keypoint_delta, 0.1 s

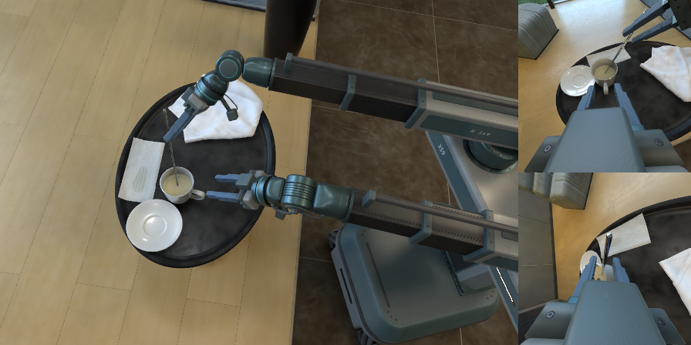R -128 938 551, -59 69 -42, 31 67 67, 30. L -9 924 406, -71 63 31, 40 0 92, 36. Camera 1745, 9 90 43, 99 -10 0

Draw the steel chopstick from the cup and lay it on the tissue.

R500500499509521521491480480 L500500500500500500500500500
